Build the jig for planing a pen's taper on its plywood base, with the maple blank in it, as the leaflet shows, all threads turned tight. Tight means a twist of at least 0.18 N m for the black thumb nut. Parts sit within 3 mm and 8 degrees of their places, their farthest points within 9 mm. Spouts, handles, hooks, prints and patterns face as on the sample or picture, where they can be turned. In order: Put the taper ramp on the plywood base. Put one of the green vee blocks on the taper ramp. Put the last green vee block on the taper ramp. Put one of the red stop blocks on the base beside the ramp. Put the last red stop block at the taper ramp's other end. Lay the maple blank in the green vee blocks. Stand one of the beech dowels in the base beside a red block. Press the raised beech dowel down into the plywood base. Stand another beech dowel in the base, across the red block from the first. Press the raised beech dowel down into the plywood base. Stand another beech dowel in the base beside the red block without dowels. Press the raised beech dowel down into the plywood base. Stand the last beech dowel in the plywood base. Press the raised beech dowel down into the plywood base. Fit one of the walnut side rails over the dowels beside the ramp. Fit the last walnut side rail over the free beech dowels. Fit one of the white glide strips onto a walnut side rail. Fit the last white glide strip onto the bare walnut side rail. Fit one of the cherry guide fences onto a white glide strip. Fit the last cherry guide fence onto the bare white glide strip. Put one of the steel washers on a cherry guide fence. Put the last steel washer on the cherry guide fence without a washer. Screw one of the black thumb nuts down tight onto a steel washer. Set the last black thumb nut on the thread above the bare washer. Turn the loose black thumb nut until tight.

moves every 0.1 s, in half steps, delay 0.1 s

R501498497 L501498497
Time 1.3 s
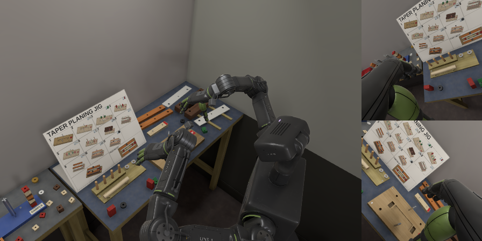C544 R528716485500600501408500539096t515488623i521606624m504606625r487607622l472604602e603700521 L490721419500600500593500462096t515512623i521394624m504394625r487393622l472396602e497692336

Lm500502500
Li498500500m500519499r500511501l500502501
Li496500500m500544485r500542494l502524507
Li495500500m501556462r502564467l506554496
Lm502543456r503553448l507562468
Li498500500m502519467r502525453l504539454
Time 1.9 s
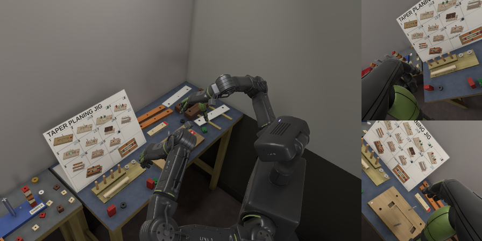C544 R528716485500600500408500539096t515488623i521606624m504606625r487607622l472604602e603700521 L490721419500600500593500462077t515512623i517395624m505446601r488448605l476435606e497692336

Ll502513464
Lm501501493r500500492
Lm500500496r500500497
Rm500498500 Ll501500498
Ri498500500m500481499r500489501l500498501
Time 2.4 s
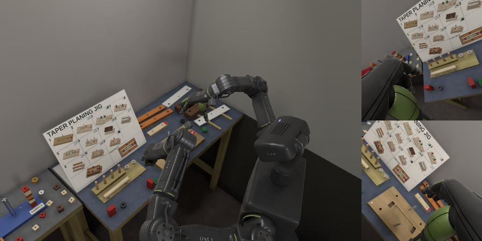C544 R528716485500600500408500539096t515488623i521606624m504606625r487607622l472604602e603700521 L490721419500600500593500462072t515512623i516395624m506456575r490460567l479461563e497692336

Ri496500500m500456485r500458494l502476507 Ll500500498
Ri495500500m502444462r502436467l506446496 Ll500500498
Rm502457456r503447447l507438468
Ri498500500m502481467r502475452l504461454
Rl501487464 Ll500500499
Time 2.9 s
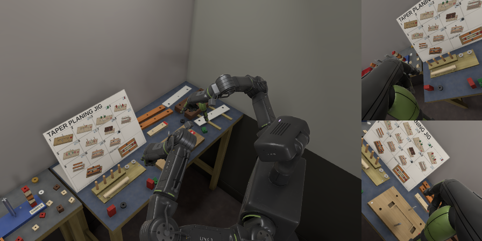C544 R528716485500600500408500539072t515488623i516604624m506545586r490540582l478542588e603700521 L490721419500600500593500462072t515512623i516395624m506456575r490460566l479461560e497692336

Rm500499493l501500485
Rm500500496l501500497
Rr500500499l501500498 B504499495
B512497481
Rl500500498 B524494464
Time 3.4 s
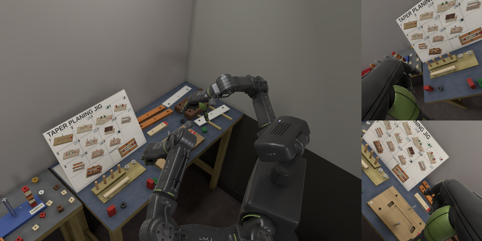C544 R529715486500600501408499540072t515488623i516605624m506544575r490540567l479539562e603700521 L490721420500600500592500461072t515512623i516395624m506456575r490460566l478461560e496692337

Rl500500498 B534491450
B540488441
B542487436
B541488438
B536490447
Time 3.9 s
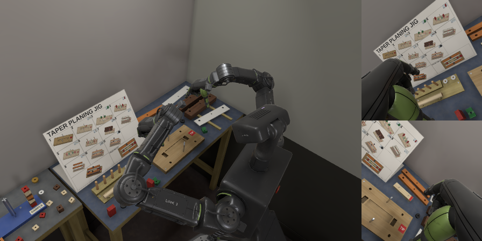C544 R534716517500600500420500560072t515488623i516605624m506544575r490540566l478539560e616700533 L481722462501600499581499441072t515512623i516395624m506456575r490460566l478461560e469692380

B527493460
B515496476
hold
hold
hold
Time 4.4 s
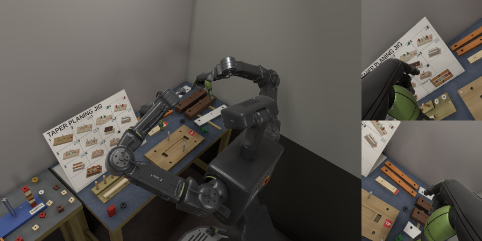C544 R540715525500600501425500566072t515488623i516605624m506544575r490540566l478539560e622700536 L482721475500600500576500435072t515512623i516395624m506456575r490460566l478461560e462692395

hold
hold
hold
hold
hold
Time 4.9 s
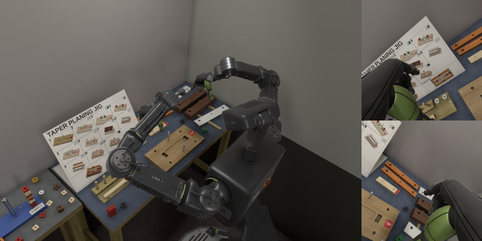C544 R539716526500600500425500566072t515488623i516605624m506544575r490540566l478539560e622700536 L482722476500600499576499435072t515512623i516395624m506456575r490460566l478461560e463692395

hold
hold
R481498507t500509501i499491501
R458498519500502500500t500512501i499489501
R436498528t500513501i500487501
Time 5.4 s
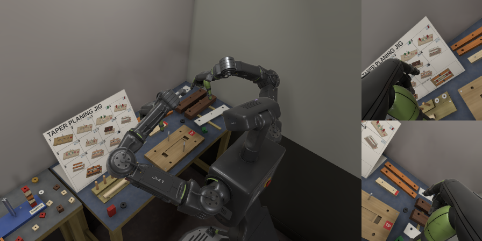C544 R535715528500600500425500567061t515495624i515597625m506544575r490540566l478539560e618700537 L482721475500600500576500435072t515512623i516395624m506456575r490460566l478461560e463692395

R421498534500504500500t500512500i500487500
R414498538t500503500i500497500
R410500540503504501500t500513500i500487500m500500498r500501498l501500498
R412510539t500505500i500496500m500500499r500501500l501500499
R419528535501504502500t500505500
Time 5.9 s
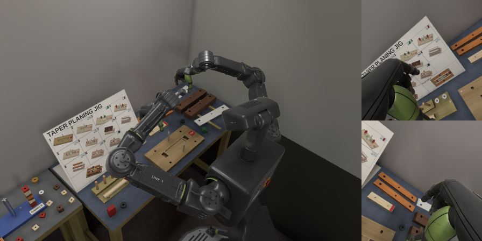C544 R511717539501600500427500569038t515510624i515582625m506544574r490540565l479539559e599698537 L482721475500600500576500435072t515512623i516395624m506456575r490460566l478461560e463692395

R438558529t501510499i501490499r501500500
R458582519t499500500i500501500r500500501
R473594513501502502500t500499500e490538507
R480596509e499538507
R484598508501502502500
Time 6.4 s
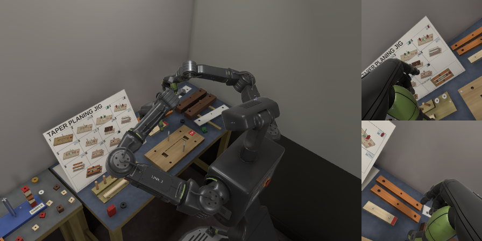C544 R500737544501600500429500570037t515512624i515582625m506544574r490540566l479539559e592705537 L482721475500600500576500435072t515512623i516395624m506456575r490460566l478461560e463692395

R481598507t500499500
R479598507
R480596509501502502500
R482598508
R481596507
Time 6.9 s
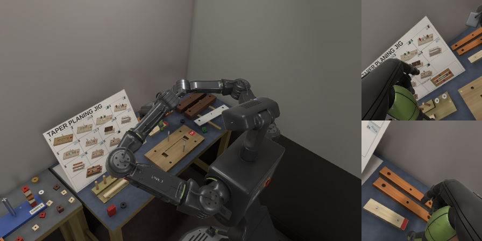C544 R494767548500600501430500571038t515511624i515583625m506544574r490540567l479539559e589720538 L482721475500600500576500435072t515512623i516395624m506456575r490460566l478461560e463692395

R481592507
R484584508
R489566505
R495544503
R497522499
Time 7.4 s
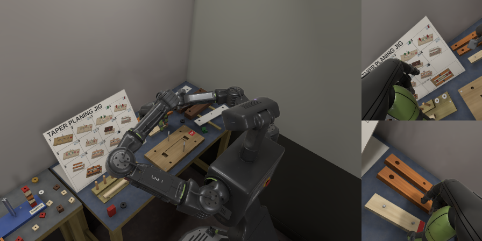C544 R490787549500600501429500571038t515511624i515583625m506544574r490540567l479539559e585728537 L482721475500600500576500435072t515512623i516395624m506456575r490460566l478461560e463692395

hold
hold
hold
R502496499500502500500
R502500499t500505500i500495500
R501516497
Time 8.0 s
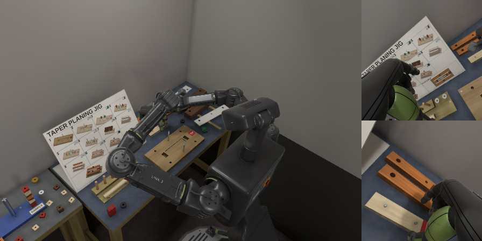C544 R490790550500600501430499571037t515511624i515583625m506544574r490540567l479539559e584730536 L482721475500600500576500435072t515512623i516395624m506456575r490460566l478461560e463692395

R502532495502500499500i500495500
R503538496t500504500i500495500
R504536498i500495500
R502520499t500503500i500495500
Rt500504500i500495500
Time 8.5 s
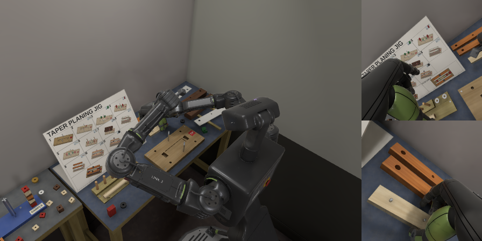C544 R490799549500600501430499571027t515517624i515575625m506544574r490540567l479539559e584734536 L482721475500600500576500435072t515512623i516395624m506456575r490460566l478461560e463692395

Rt500504500i500495500
Rt500504500i500495500
Rt500504500i500495500
Rt500504500i500495500
Rt500505500i500495500
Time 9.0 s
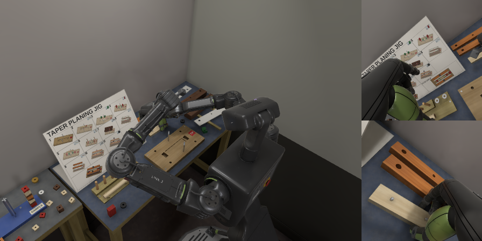C544 R490798549500600501430499571019t515522625i515568626m506544574r490540567l479539559e584734536 L482721475500600500576500435072t515512623i516395624m506456575r490460566l478461560e463692395

Rt500503499i500497499r500500499
Rt500508498i501492498m500500499r500500498l500500499
R501498497t501513497i502487496m500500497r500500497l500500497
Rt501514497i502486496r500500497l501500497
Rt501515497i502485496m500500497r500500497
R501496497i501486496m500500497r500500497l501501497
R502494495m500500497r500500497
Rm500500497r500500497
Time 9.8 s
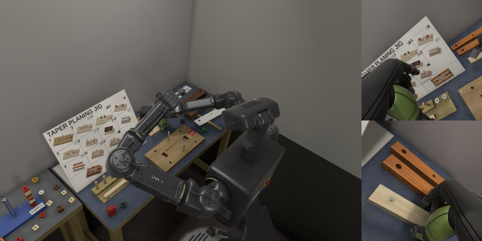C544 R490799549500600501430499571017t515524624i515567625m506544569r490540562l479539555e584734536 L482721475500600500576500435072t515512623i516395624m506456575r490460566l478461560e463692395

Rm500500497r500500497l500500498
hold
Rm500500497r500501497l500500498
R502488499
R503470496
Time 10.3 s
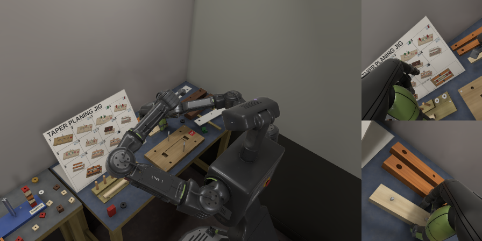C544 R490798549500600501430499571017t515524624i515567625m506544566r490540558l479540553e584734536 L482721475500600500576500435072t515512623i516395624m506456575r490460566l478461560e463692395

R508450488m500501498r500501499l500501499
R516430477
R522416472500498500500
R525408468r499501499l500501500
R529408462499498498500
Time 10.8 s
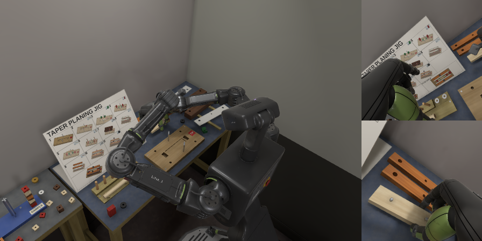C544 R494781544500600502430499571018t515524624i515567625m506545563r490542557l478541551e589725538 L482721475500600500576500435072t515512623i516395624m506456575r490460566l478461560e463692395

R535416453499496498500
R545436440500496500500
R554462426500496500500
R560486419499494498500
R563502418497494499500
